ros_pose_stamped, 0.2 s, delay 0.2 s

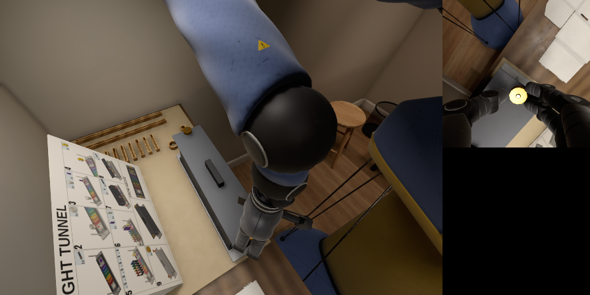R 448 -46 155, 0 0 -100, 57 82 0, 28, tips 0 -26 176, 15 24 178, -15 25 178. Base. Camera 549 94 663, -9 -62 -78, -99 13 1
pose: {position: {x: 0.4484, y: -0.0457, z: 0.1546}, orientation: {x: 0.296, y: 0.955, z: 0.003, w: 0.000}}
gripper: {position: 0.0283}
thumb: {thumb_x: 0.0000, thumb_y: -0.0263, thumb_z: 0.1761}
index: {index_x: 0.0152, index_y: 0.0245, index_z: 0.1777}
middle: {middle_x: -0.0152, middle_y: 0.0247, middle_z: 0.1781}
base: {forward: 0.0000, left: 0.0000, turn_left: 0.000}

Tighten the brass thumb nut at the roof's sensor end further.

pose: {position: {x: 0.4535, y: -0.0583, z: 0.1886}, orientation: {x: 0.254, y: 0.967, z: 0.003, w: 0.000}}
gripper: {position: 0.0286}
thumb: {thumb_x: 0.0000, thumb_y: -0.0259, thumb_z: 0.1760}
index: {index_x: 0.0152, index_y: 0.0248, index_z: 0.1777}
middle: {middle_x: -0.0152, middle_y: 0.0248, middle_z: 0.1780}
base: {forward: 0.0001, left: 0.0000, turn_left: 0.000}
